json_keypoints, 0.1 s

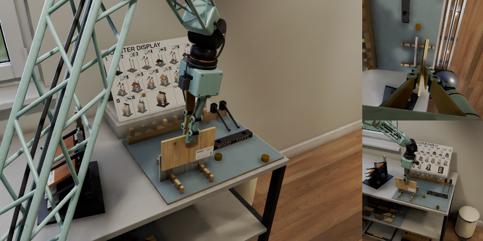R 445 -582 198, -1 14 -99, -100 3 1, 8. Base. Camera -311 -94 809, 73 -44 -53, -50 -86 2
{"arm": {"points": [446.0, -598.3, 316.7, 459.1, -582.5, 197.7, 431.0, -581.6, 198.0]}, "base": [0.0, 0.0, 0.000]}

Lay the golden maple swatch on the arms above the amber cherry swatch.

{"arm": {"points": [459.0, -590.7, 354.6, 463.4, -567.0, 236.6, 443.6, -564.2, 238.1]}, "base": [-0.1, 0.1, 0.000]}
